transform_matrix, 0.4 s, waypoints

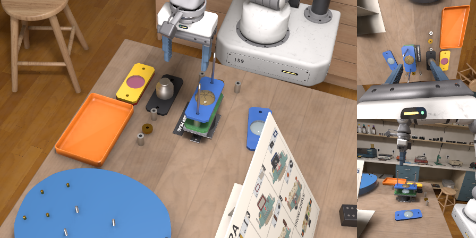R 539 -92 233, 1 1 -100, -3 -100 -1, 72. Camera 1325 142 1011, -61 -19 -76, -32 95 2
matrix: 0.999 -0.034 0.009 0.539 -0.034 -0.999 0.007 -0.092 0.008 -0.007 -1.000 0.233; gripper: 0.072

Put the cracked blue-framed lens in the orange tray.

matrix: 0.999 -0.033 0.005 0.505 -0.033 -0.999 0.009 -0.053 0.005 -0.009 -1.000 0.193
